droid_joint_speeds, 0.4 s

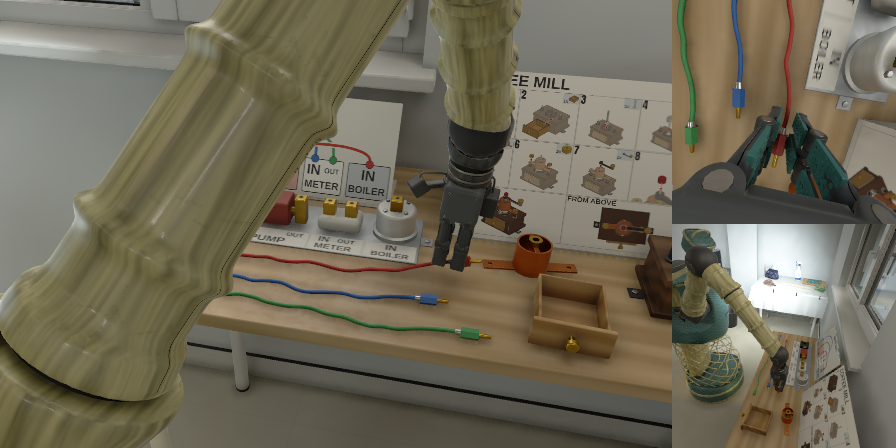R joints 151 29 -20 101 -13 -39 82, 666 -590 55, 8 5 -100, 97 -25 7, 17. Torso joints 454. Camera -114 -459 619, 83 6 -55, 8 -100 1

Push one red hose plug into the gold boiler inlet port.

[0.27, 0.05, -0.07, 0.29, 0.39, 0.56, 0.40, 1.00, 0.000]
